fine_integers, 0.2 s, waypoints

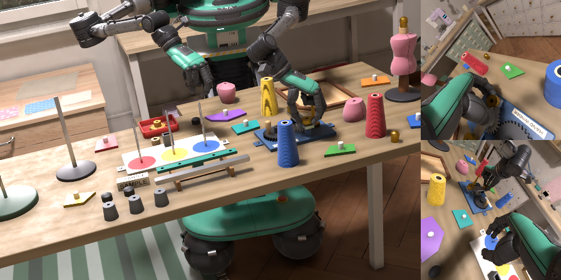R 517 -135 140, 0 0 -100, 71 71 0, 30, tips 15 24 125, 24 69 125, 6 69 126, -10 40 66, -22 39 60. L 665 129 62, 0 -2 -100, -33 -94 1, 24, tips 16 -27 124, 24 -66 125, 7 -66 125, -10 -40 66, -22 -39 60. Camera 2001 -187 671, -91 4 -42, 11 98 -14
51692,-13464,14032,-12022,-29002,65,2987,1540,2436,12480,2356,6934,12494,593,6913,12582,-993,4030,6608,-2167,3901,5979,66473,12905,6163,30833,-5192,90,2368,1553,-2741,12410,2385,-6647,12504,653,-6571,12515,-963,-4014,6577,-2151,-3923,5965

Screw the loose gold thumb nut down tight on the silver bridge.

51696,-13506,14029,-12021,-29001,57,3105,1506,2391,12435,2354,6939,12492,596,6903,12581,-994,4034,6564,-2146,3904,5989,66456,12887,6156,29927,-9017,104,648,1652,-4692,11805,2277,-5778,12302,555,-5578,12151,-963,-4014,6282,-2100,-3923,5718
